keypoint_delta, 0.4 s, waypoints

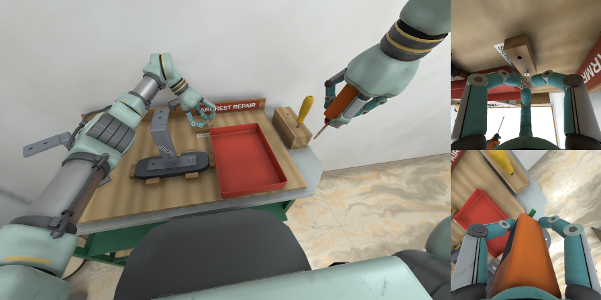R 265 217 309, 4 96 28, 49 23 -84, 41, tips 0 -28 145, 28 16 146, -23 12 146. L -73 400 515, 52 85 -6, -31 26 91, 19, tips 0 17 133, 16 -9 133, -15 -9 133. Base. Head -8 48. Camera 1316, 0 75 67, 100 0 0

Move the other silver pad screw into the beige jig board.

R500499500507504487493497512t500529484i462479475m536480473 L499484474490504453455510457t500500500i501500500m500500500 B500500500
